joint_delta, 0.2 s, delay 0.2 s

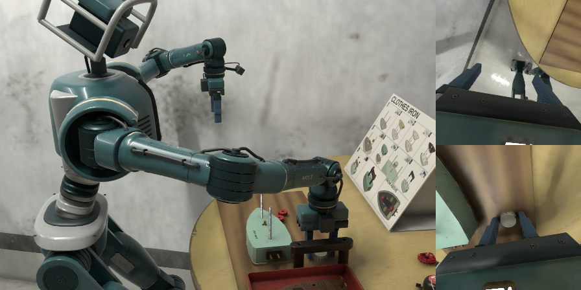R joints 87 39 -104 80 90 -74 -49, 531 -236 806, 0 0 -100, 100 0 0, 44. L joints 97 73 -77 126 -77 105 -126, 341 297 1009, 0 1 -100, 0 -100 -1, 110. Torso joints 343. Base. Camera 203 -1235 1467, 9 93 -35, 99 -10 -4

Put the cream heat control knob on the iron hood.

R499502501502500503500457 B500500500
